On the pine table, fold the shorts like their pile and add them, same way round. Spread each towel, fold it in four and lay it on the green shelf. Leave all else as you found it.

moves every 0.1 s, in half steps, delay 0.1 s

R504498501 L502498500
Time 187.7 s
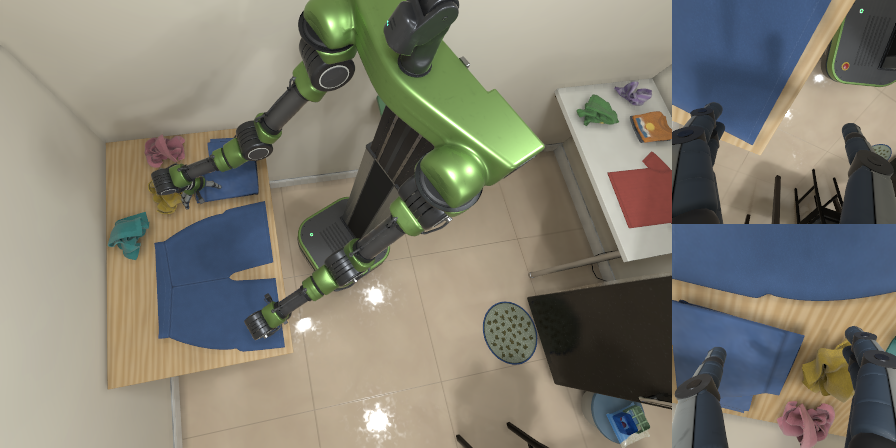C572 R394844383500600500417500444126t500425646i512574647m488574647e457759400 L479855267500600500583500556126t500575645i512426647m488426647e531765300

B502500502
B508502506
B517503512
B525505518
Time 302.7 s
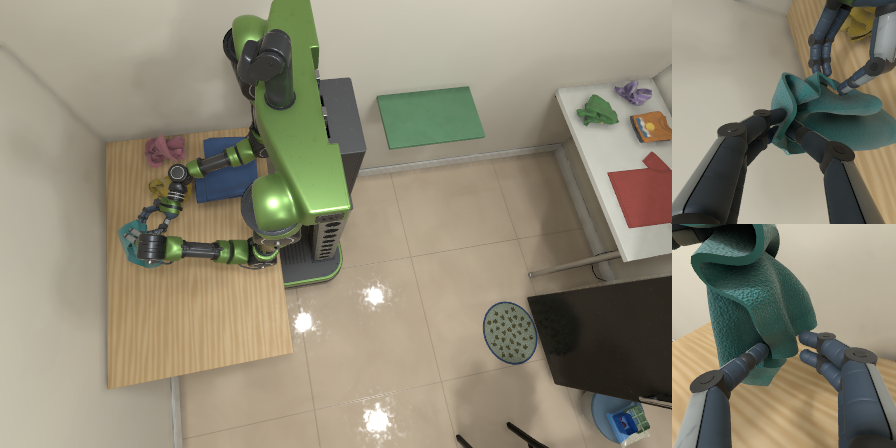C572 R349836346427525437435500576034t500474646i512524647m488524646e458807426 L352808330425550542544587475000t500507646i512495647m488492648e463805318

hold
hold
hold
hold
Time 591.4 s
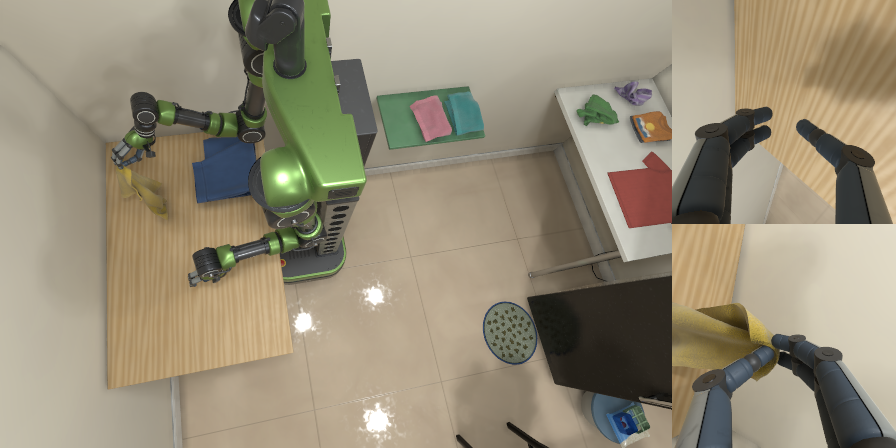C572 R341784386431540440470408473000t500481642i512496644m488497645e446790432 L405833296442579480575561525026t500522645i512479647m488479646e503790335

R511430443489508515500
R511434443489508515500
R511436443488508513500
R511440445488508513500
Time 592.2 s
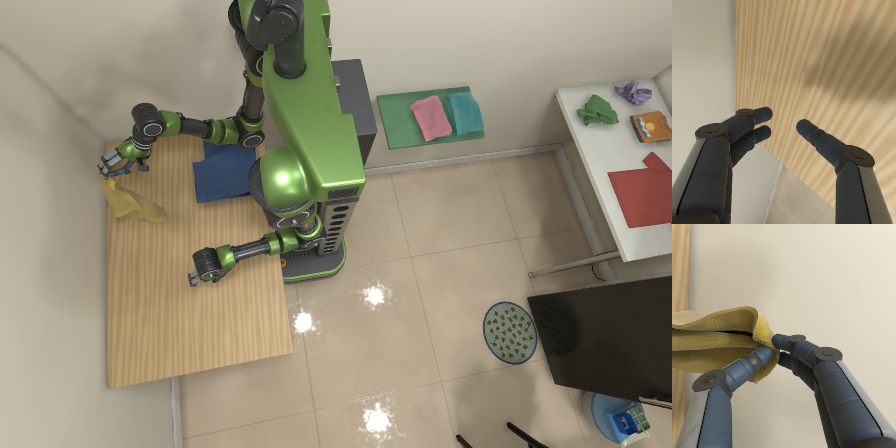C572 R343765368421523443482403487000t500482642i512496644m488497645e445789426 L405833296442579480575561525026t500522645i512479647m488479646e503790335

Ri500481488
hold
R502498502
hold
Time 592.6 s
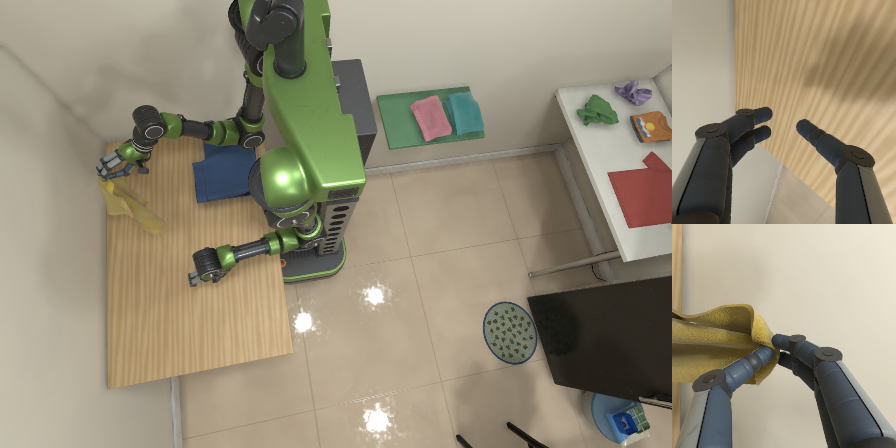C572 R343763366420521443483402488000t500482642i512496644m488497645e445789425 L405833296442579480575561525026t500522645i512479647m488479646e503790335

hold
hold
R500498502
hold
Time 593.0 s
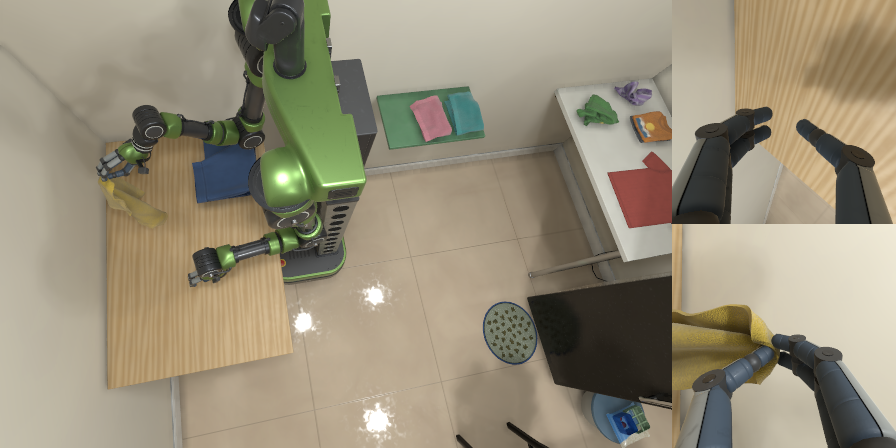C572 R343763366420521443483402488000t500482642i512496644m488497645e445789425 L405833296442579480575561525026t500522645i512479647m488479646e503790335

hold
hold
hold
hold
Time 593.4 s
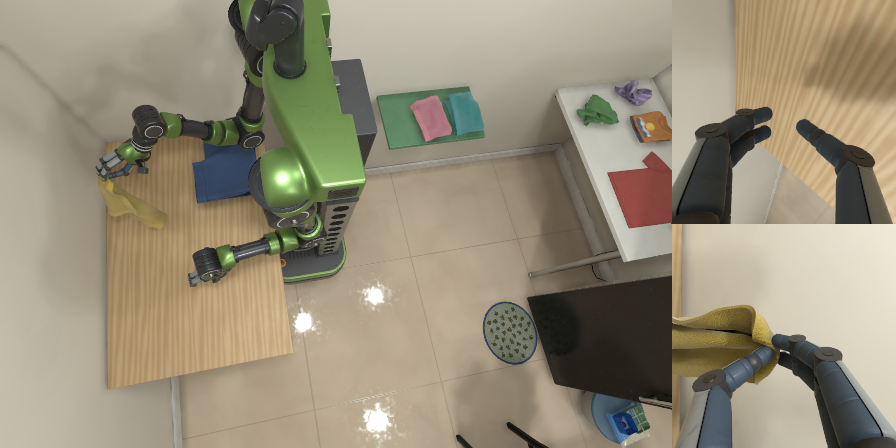C572 R343763366420521443483402488000t500482642i512496644m488497645e445789425 L405833296442579480575561525026t500522645i512479647m488479646e503790335

hold
R502490502e498492498 L502490502e498494498
R502476502e498478498 L502476502e498478498
R502460502e498462498 L500460500e498462498
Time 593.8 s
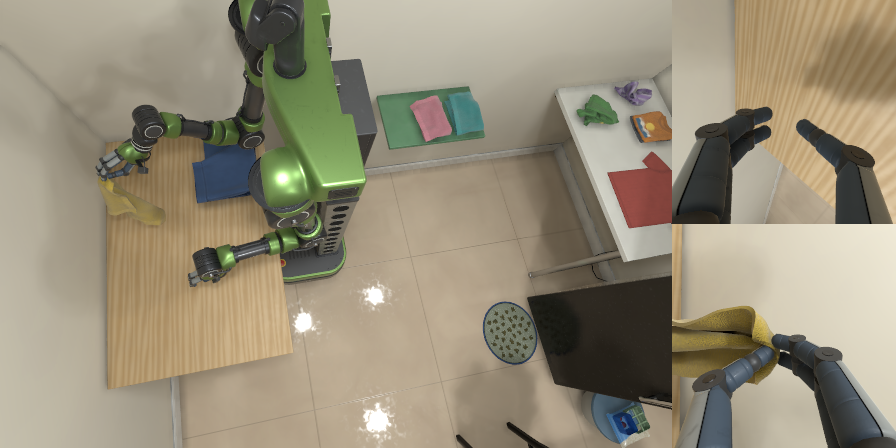C572 R343762366420521443483402488000t500482642i512496644m488497645e445789425 L405832296442579480575561525026t500522645i512479647m488479646e503790335

R504454501e500454500 L500454500e498454498
R504462501e500460500 L502462502e498460500
hold
R502490502
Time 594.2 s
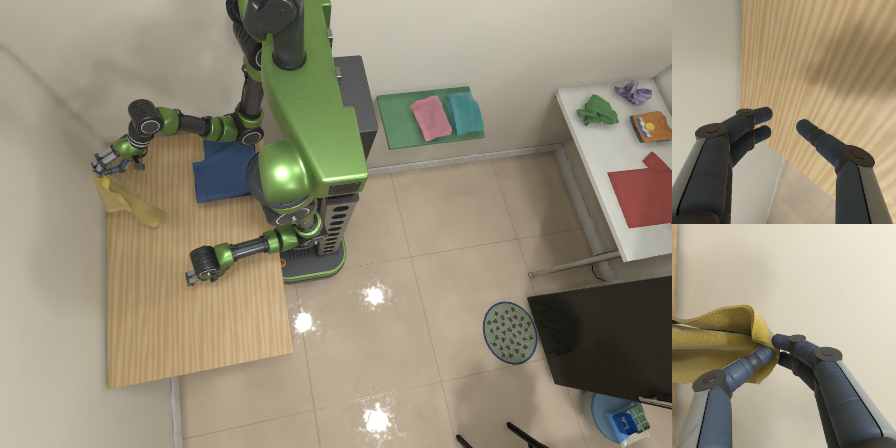C572 R343756366420521443483402488000t500482642i512496644m488497645e445782425 L405826296442579480575561525026t500522645i512479647m488479646e503784334

hold
hold
hold
hold
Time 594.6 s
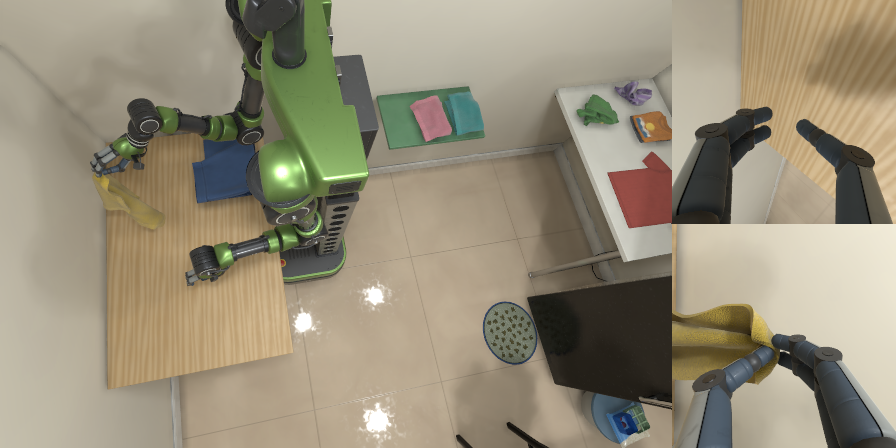C572 R343756366420521443483402488000t500482642i512496644m488497645e445781425 L405826296442579480575561525026t500522645i512479647m488479646e503783335

hold
hold
L502498500
hold
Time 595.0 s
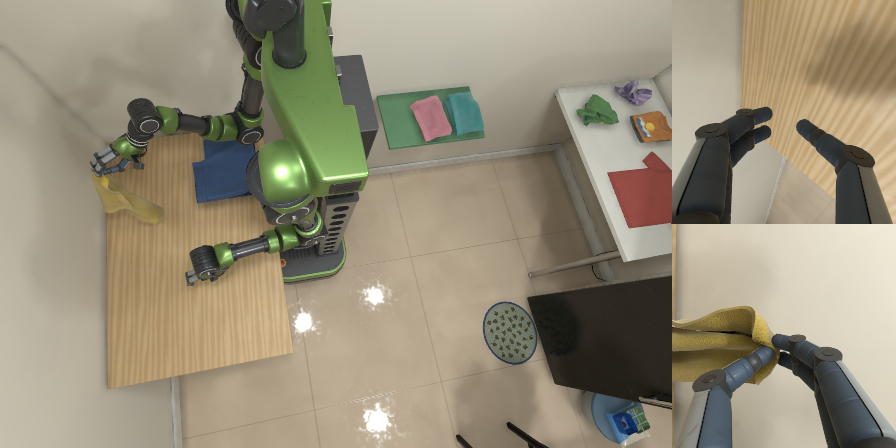C572 R343755366420521443483402488000t500482642i512496644m488497645e445781425 L405826296442579480575561525026t500522645i512479647m488479646e503783335

hold
hold
hold
hold
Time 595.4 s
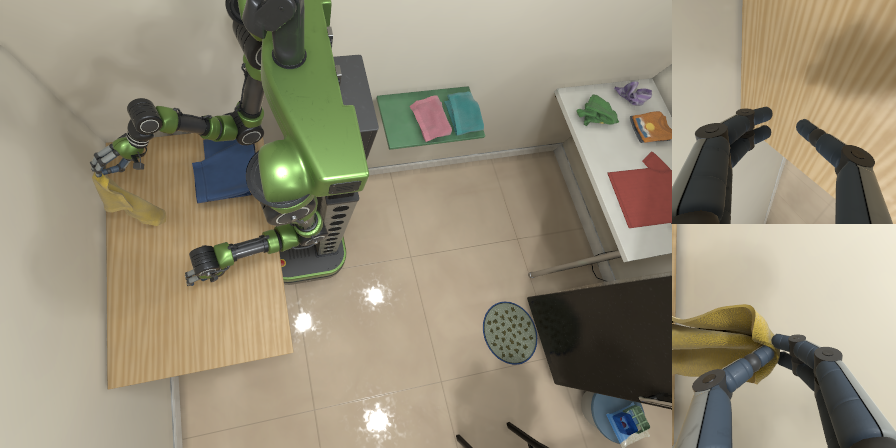C572 R343756366420521443483402488000t500482642i512496644m488497645e445781425 L405825296442579480575561525026t500522645i512479647m488479646e503783335

hold
hold
hold
hold
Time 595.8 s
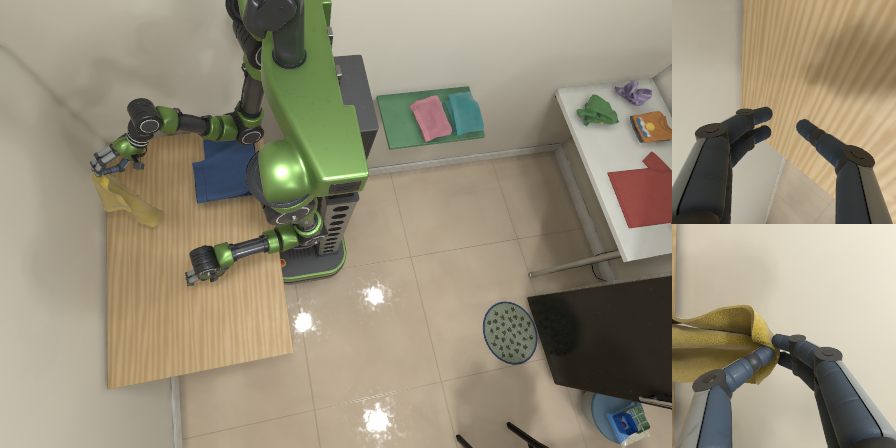C572 R343755366420521443483402488000t500482642i512496644m488497645e445781425 L405825296442579480575561525026t500522645i512479647m488479646e503783335

hold
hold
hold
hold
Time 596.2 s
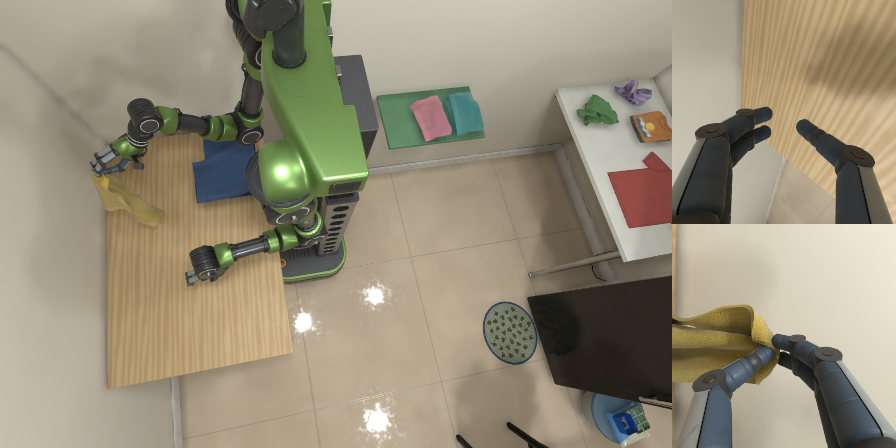C572 R343755366420521443483402488000t500482642i512496644m488497645e445781425 L405825296442579480575561525026t500522645i512479647m488479646e503783335

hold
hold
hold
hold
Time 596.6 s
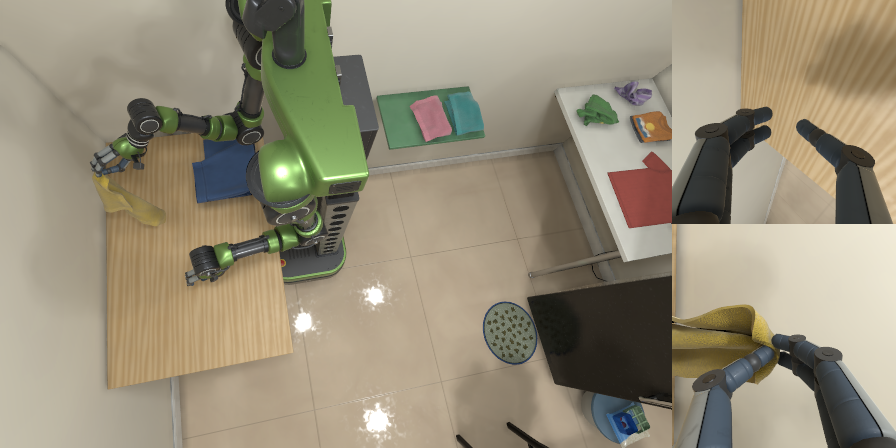C572 R343755366420521443483402488000t500482642i512496644m488497645e445781425 L405825296442579480575561525026t500522645i512479647m488479646e503783335

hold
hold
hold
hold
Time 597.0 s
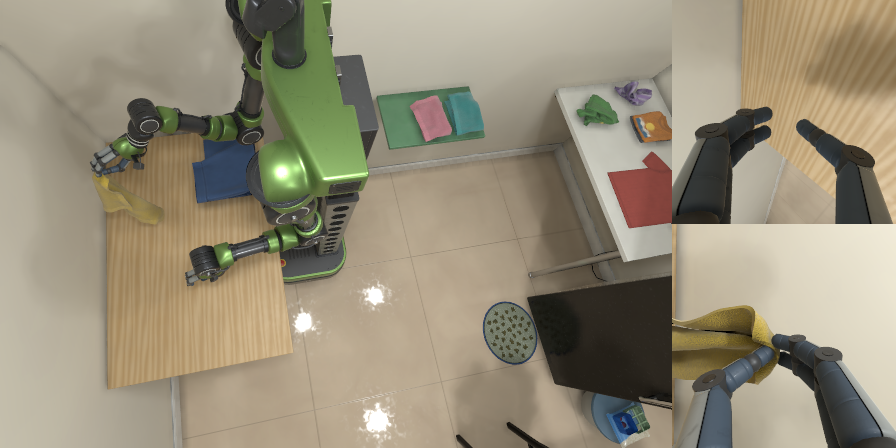C572 R343755366420521443483402488000t500482642i512496644m488497645e445781425 L405825296442579480575561525026t500522645i512479647m488479646e503783335

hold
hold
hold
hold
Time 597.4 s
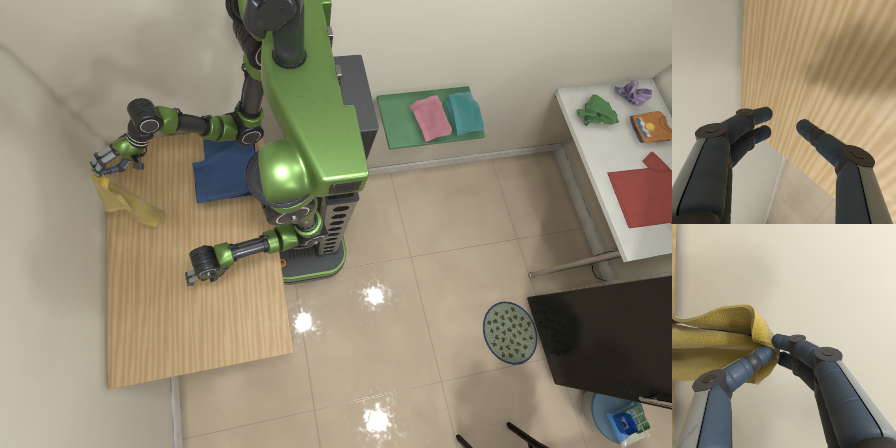C572 R343755366420521443483402488000t500482642i512496644m488497645e445781425 L405825296442579480575561525026t500522645i512479647m488479646e503783335

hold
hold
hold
B499501500
